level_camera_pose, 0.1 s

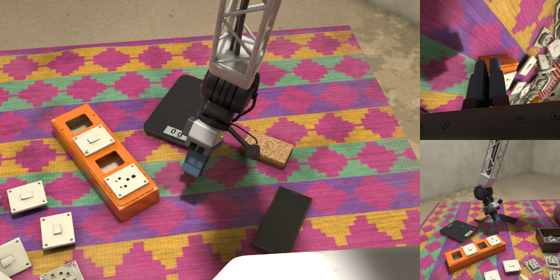R -7 906 721, -37 80 -47, -30 -58 -76, 4. Camera 1018, 2 75 66, 100 -3 0
R498726430463580453470442424004

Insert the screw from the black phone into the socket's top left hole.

R489725434466585460497456410000
